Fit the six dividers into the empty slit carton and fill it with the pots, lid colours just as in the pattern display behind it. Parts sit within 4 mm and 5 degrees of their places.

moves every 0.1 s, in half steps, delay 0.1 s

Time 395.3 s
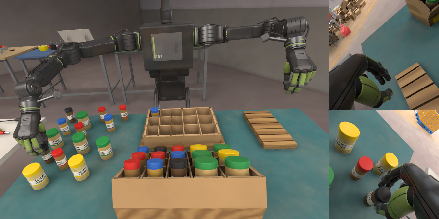C531 R379608376500600500513500401029t515524624i524568626m507569625r490540563l479539557e383547473 L611578400500600500505500600015t515468624i524438626m507438625r490459566l479461559e634542497

R510414504l501501498
R524392512r500500497l501501498e492446514
R548392523500498500500r500500497l500500498
R575410537500494500500
R595440546502492500500r500501498l500500498
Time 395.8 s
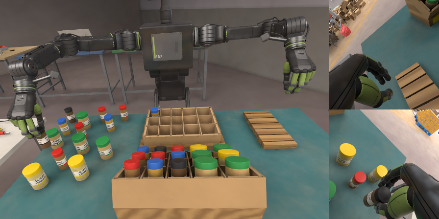C531 R389584380500600499515499401029t515524624i524568625m507569625r490540559l479540553e379535479 L611578400500600500505500600015t515468624i524438626m507438625r490459566l479461559e634542497

R607468552502494500500
R615488554500494500500
R617496556500492498500r499501499l500501499e494484516
R617496556500492498500
R617496556502492498500
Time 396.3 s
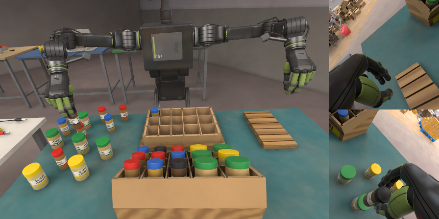C531 R419580394500600499521499402029t515524624i524568625m507569625r490541557l478541552e377531485 L611578400500600500505500600015t515468624i524438626m507438625r490459566l479461559e634541497

R617498556502492500500r500501499l500501499
R617498554500492500500
R617498556500492498500e523478470
R615498556502492498500e531472461
R613496556502492500500e539472453
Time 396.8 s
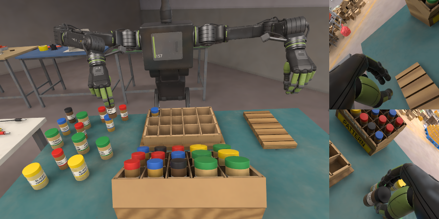C531 R448580407500600500527500404029t515524624i524568625m507569625r490542556l478542551e382526478 L611578400500600500505500600015t515468624i524438626m507438625r490459566l479461559e634542497

R615496554500492500500e549472445
R615498556500492498500e557470443
R615498556500492498500e569470439
R609498554500492498500e577474441
R603498550500494498500e581472447
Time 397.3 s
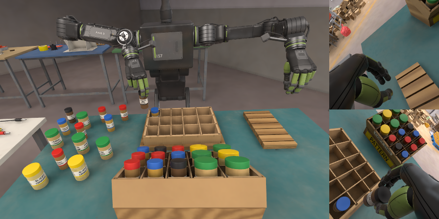C531 R479580422500600500534500406029t515524624i524568625m507569625r490542556l478542551e399518463 L611578400500600500505500600015t515468624i524438626m507438625r490459566l479461559e634541497

R581510541500494500500e573486455
R550530527500496500500e551508463
R524550516e530524472
R506558506
R498546504
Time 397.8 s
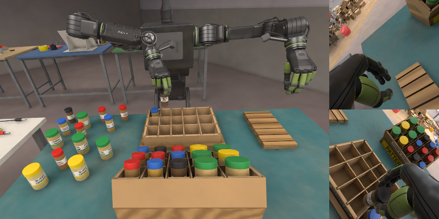C531 R495588429500600500538500407029t515524624i524568625m507569625r490542556l478542551e411520453 L611578400500600500505500600015t515468624i524438626m507438625r490459566l479461559e634542496

R498520502
hold
hold
Rt502512498r500501500
hold
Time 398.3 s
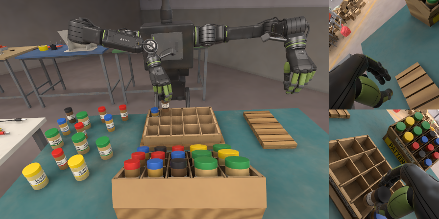C531 R495592429500600500538500407029t515524624i524568625m507569625r490542556l478542551e411522452 L611578400500600500505500600015t515468624i524438626m507438625r490459566l479461559e634542497

hold
R496496502
R496496502
hold
hold
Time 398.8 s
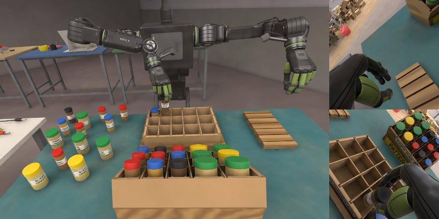C531 R495592429500600500538500407029t516524624i524568625m507569625r490543556l478542551e411522453 L611578400500600500505500600015t515468624i524438626m507438625r490459566l479461559e634542496

R498522504
R496548508498500502500
R496562508
R498560504e512538484
R500548502e510530488
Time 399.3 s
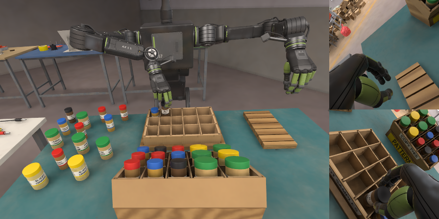C531 R495604430499600499538500407029t516524624i524568625m507569625r490543556l478542551e413530449 L611578400500600500505500600015t515468624i524438626m507438625r490459566l479461559e634541496

R498534502e506524492
R498518504e502514496
Re502504498
hold
hold
